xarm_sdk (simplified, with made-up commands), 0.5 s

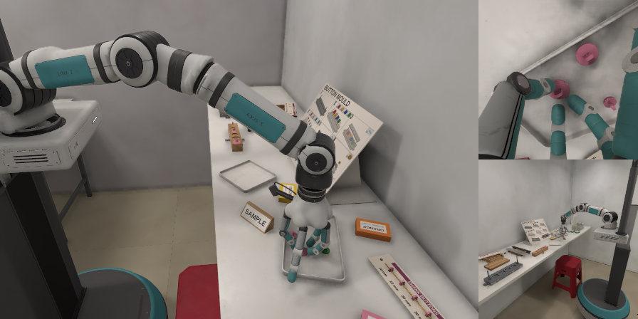R 717 -288 829, 0 0 -100, 97 -24 0, 24, tips 0 -20 146, 111 -36 131, 12 16 147, -12 16 147, -111 -36 131. Base. Camera 478 -808 1366, 13 87 -48, 99 -15 0
arm.set_servo_cartesian([716.7, -288.4, 828.6, -179.8, -0.1, 76.0])
arm.set_gripper_position(127)
arm.move_thumb(0.0, -19.9, 146.5)
arm.move_index(111.5, -36.1, 130.5)
arm.move_middle(11.9, 15.9, 146.8)
arm.move_ring(-11.5, 16.1, 146.8)
arm.move_little(-111.2, -36.0, 130.8)
base.move(0.0, 0.0, 0.0)

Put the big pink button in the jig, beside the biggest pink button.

arm.set_servo_cartesian([717.3, -287.9, 821.5, -179.9, -0.1, 76.0])
arm.move_index(113.8, -36.8, 128.1)
arm.move_middle(11.9, 16.3, 146.9)
arm.move_ring(-11.9, 16.6, 146.8)
arm.move_little(-112.6, -36.9, 129.2)
base.move(0.0, -0.1, 0.0)
